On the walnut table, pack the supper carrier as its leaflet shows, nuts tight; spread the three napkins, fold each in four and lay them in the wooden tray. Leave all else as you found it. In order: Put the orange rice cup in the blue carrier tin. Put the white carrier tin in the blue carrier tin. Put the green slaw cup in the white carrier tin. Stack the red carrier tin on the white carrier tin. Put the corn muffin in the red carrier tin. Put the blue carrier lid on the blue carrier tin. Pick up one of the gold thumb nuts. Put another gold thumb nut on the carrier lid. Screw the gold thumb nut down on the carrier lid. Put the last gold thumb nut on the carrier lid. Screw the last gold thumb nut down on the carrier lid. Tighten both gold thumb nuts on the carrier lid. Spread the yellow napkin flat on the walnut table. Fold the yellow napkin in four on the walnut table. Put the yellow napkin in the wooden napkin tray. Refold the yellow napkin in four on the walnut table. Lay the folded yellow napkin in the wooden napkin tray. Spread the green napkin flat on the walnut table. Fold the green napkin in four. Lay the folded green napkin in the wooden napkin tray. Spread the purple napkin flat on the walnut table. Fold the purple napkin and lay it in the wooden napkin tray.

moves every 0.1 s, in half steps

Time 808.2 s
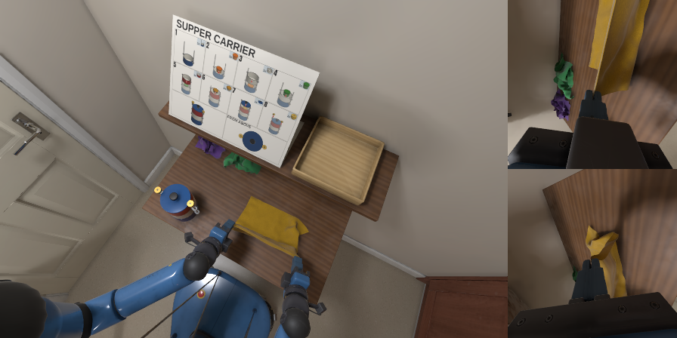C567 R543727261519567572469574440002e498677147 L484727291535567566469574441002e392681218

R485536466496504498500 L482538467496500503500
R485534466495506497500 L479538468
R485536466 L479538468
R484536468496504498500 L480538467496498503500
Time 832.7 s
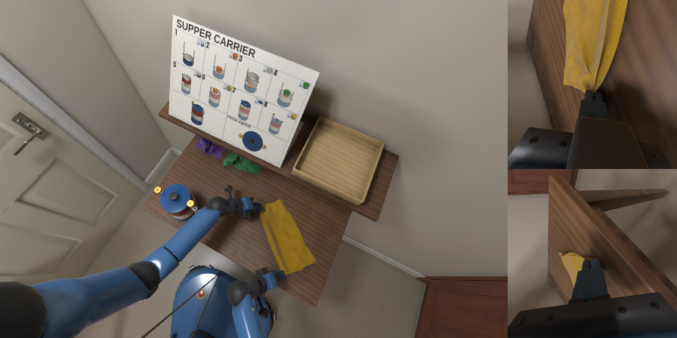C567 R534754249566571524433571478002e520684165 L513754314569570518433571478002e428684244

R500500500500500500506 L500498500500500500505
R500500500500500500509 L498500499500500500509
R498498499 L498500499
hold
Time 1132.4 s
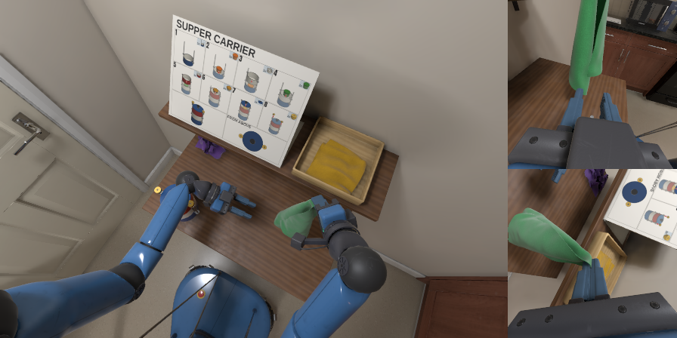C567 R545652293491569572467430563002e525670203 L504704297589534469467500406031e423672242

hold
hold
hold
hold
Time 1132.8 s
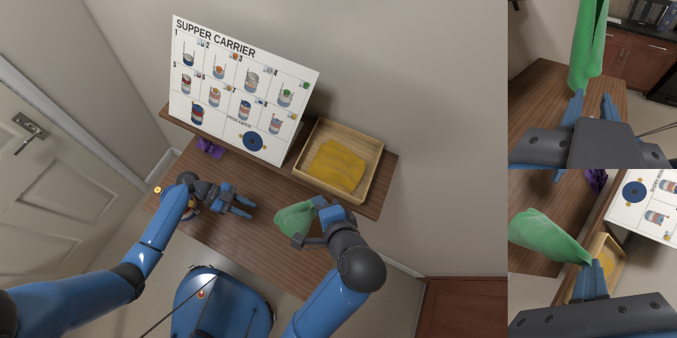C567 R545652293491569572467430563002e525670203 L504704297589534469467500406031e423672242

hold
hold
hold
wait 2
R498498499
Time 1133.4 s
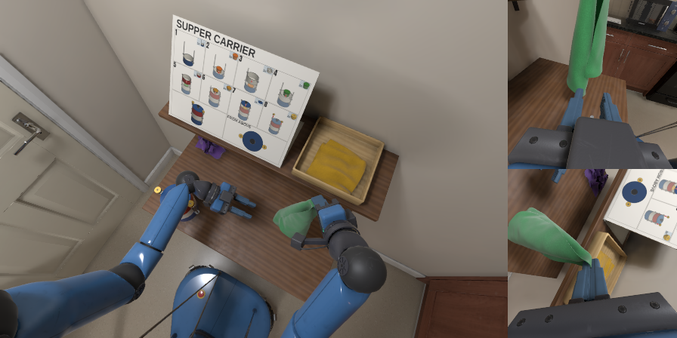C567 R545652293491569572467430563002e525670203 L504704297589534469467500406031e423672242

R498498499502498501500
R499500497503494504500
R499500497501492507500
R498500499500490509500
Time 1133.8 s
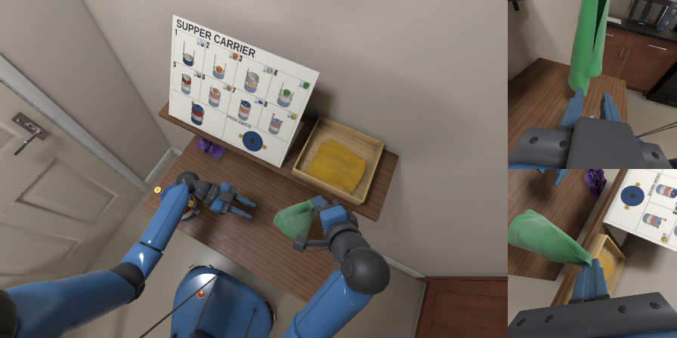C567 R545652293487568572467428561002e526670202 L504704297589534469467500406031e423672242

R496500498500488509500
R497500496502486510500
R497500496502486510500
R496500498502486510500
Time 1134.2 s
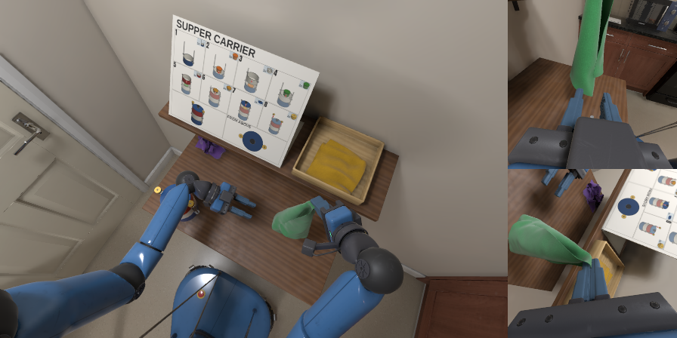C567 R544652292475566571467425557002e528669203 L504704297589534469467500406031e423672242

R496500498502486510500
R495500496501486512500
R496498494501486512500
R497498496502486510500
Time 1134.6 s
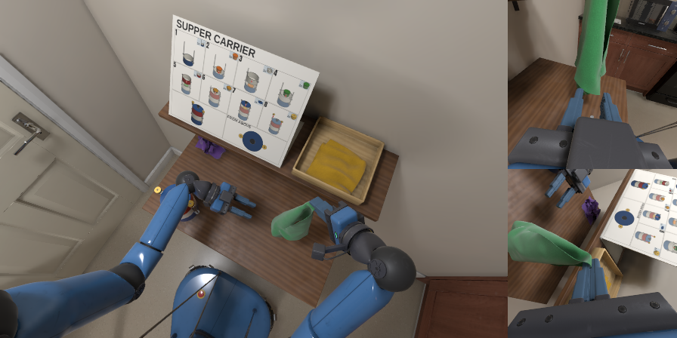C567 R543652292462562568467422553002e530669204 L504704297589534469467500406031e423672242

R497500496502486510500
R497500496501486512500
R497500496501486512500
R497500496502486510500
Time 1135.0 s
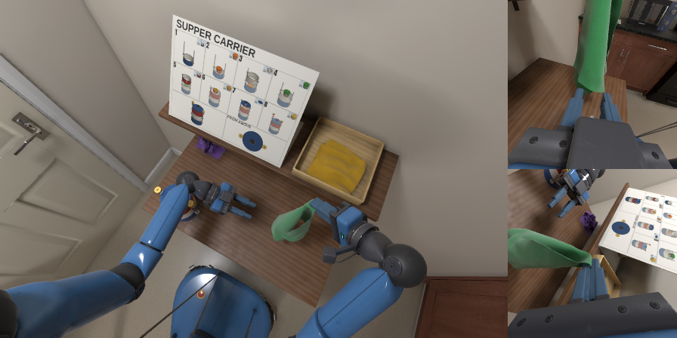C567 R543652291450558564468418549002e533668205 L504704297589534469467500406031e423672242

R497498496504486511500
R497498496503486512500
R495498496501486512500
R496500494502486510500
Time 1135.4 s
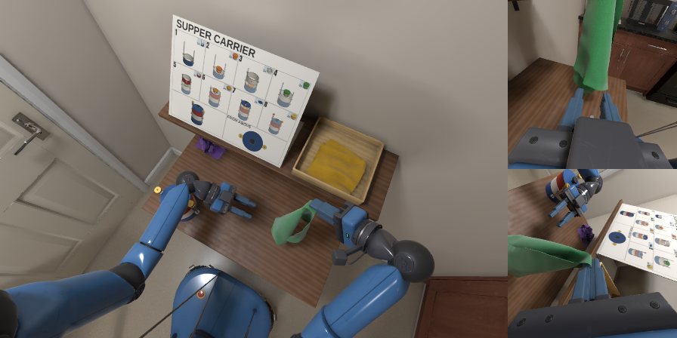C567 R542652290438552559471415544002e535667206 L504704297589534469467500406031e423672242

R498500495502486510500
R497498496502486510500
R497498496502486510500
R497498496500490509500
